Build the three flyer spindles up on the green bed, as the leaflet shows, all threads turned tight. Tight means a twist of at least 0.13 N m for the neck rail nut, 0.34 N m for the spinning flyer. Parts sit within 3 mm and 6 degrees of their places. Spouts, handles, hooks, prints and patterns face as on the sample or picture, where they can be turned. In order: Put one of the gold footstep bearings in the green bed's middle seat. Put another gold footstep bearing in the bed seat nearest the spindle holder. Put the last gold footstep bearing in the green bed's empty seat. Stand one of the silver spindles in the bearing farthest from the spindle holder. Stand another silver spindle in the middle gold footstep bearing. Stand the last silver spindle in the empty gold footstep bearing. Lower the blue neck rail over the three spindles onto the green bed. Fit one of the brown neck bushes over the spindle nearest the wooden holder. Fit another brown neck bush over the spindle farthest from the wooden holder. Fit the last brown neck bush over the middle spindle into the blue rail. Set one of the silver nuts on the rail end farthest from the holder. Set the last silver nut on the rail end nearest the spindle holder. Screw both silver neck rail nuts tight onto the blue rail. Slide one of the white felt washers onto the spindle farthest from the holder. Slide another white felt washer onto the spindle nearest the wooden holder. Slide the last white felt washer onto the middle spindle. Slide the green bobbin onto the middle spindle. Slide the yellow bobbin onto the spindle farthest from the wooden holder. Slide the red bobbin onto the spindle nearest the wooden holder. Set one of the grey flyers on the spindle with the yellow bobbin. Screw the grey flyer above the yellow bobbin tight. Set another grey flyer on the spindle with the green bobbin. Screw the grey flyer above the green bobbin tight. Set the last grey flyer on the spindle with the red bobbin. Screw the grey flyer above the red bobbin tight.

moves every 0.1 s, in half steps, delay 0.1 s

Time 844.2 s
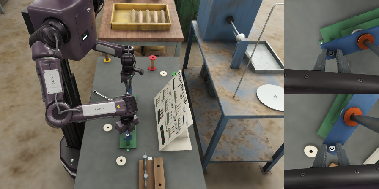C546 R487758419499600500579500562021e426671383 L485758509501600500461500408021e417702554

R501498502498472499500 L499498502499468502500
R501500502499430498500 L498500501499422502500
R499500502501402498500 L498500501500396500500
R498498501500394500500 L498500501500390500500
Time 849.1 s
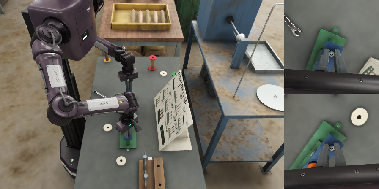C546 R487758419499600501416500446011e432661379 L485758509500600499599500516011e415700567

R500500500498606499500 L496500499500602500500
R500500500498608499500 L496500499500602500500
R500500500498608499500 L496500499500602500500
R500500500498606499500 L496500499500602500500
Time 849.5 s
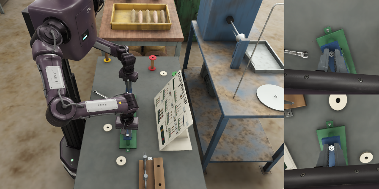C546 R488758419500600501403500524011e430663379 L485758509500600499581500442011e415701561

R500500500500606500500 L496500499500602500500
R500500500500608500500 L496500499500602500500
R500500500498608499500 L496500501500602500500
R500500500498608499500e498510506 L496500501500600500500
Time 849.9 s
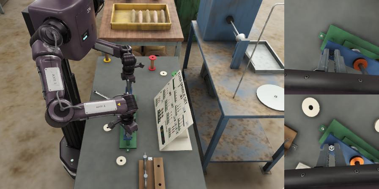C546 R488758419500600501450500587011e428667380 L485758509499600500517500402011e416701555

R500500500500608500500 L496500501500602500500e506502477
R500500500500606500500 L496500501500602500500e503502488
R500500500498606499500 L496500501500602500500e504502493
R500500500498608499500 L496500501500602500500e504500493
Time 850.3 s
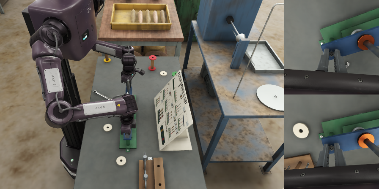C546 R488758419500600500529500596011e427669381 L485758509500600500444500417011e417702552

R500500500500608500500 L495500503500602500500e503500495
R500500500500580500500 L495500503500576500500
R500500500498536499500 L495500503499534502500e500500494
hold
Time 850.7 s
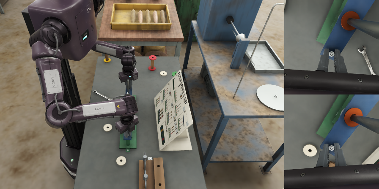C546 R488758419500600500581500558011e426671383 L485758509500600500406500466011e417702552

hold
R498498501500500500500 L498500501500500500500
hold
hold
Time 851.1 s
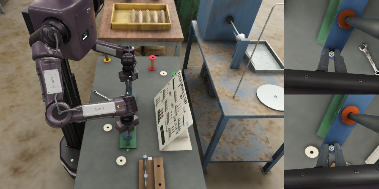C546 R488758419500600500582500557011e426671383 L485758509500600500405500468011e417702552

hold
hold
R499498502500500500510 L498500501500500500510
hold
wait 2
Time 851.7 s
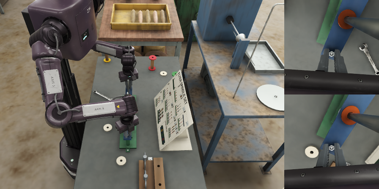C546 R488758419500600500582500557021e426671383 L485758509500600500405500468011e418702552

hold
L499498502
R499500502498478499500 L499498504500476500500
R499500502498434499500 L497500503500432500500
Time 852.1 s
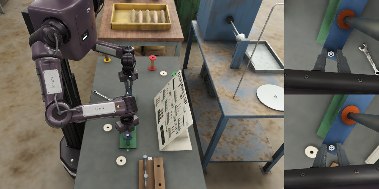C546 R488758419500600500582500557021e426671383 L485758509500600500405500468021e418702552

R499498502500402500500 L497500503500402500500
R498498501500390500500 L499498504500392500500
R499498502500390500500 L498498501500390500500
R498500501500390500500 L498500501500390500500
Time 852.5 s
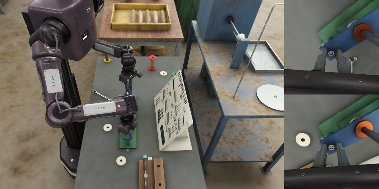C546 R488758419500600500532500595021e427669382 L485758509499600500444500417021e416701557

R498498501500390500500 L499500502500390500500
R498498501500390500500e512482493 L499498502500390500500
R499498502500390500500 L499498502501390498500
R499498502500390500500 L498500501501392498500
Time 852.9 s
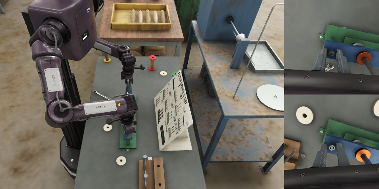C546 R488758419500600500442500581021e430665380 L485758509499600500535500406021e415700563

R499498504500390500500 L499500502500392500500
R498498501500390500500 L499498502500390500500
R498498501500390500500 L498498501500390500500
R499498502500388500500 L498500501500390500500
